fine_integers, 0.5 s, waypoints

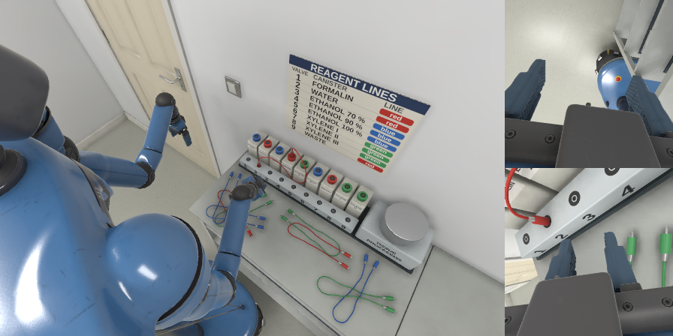R 557 -3 95, 68 19 -71, -23 -86 -45, 35. L 500 427 162, 0 0 -100, 0 -100 0, 94. Base. Camera 109 -391 1065, 41 39 -82, 62 -78 -6
55703,-262,9489,-25547,5538,-9657,3538,50030,42733,16163,31412,0,-10,9400,0,0,0

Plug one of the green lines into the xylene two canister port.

54716,-8036,9056,-23288,12465,-2620,4925,49995,42742,16165,31416,0,-4,9400,-2,18,5
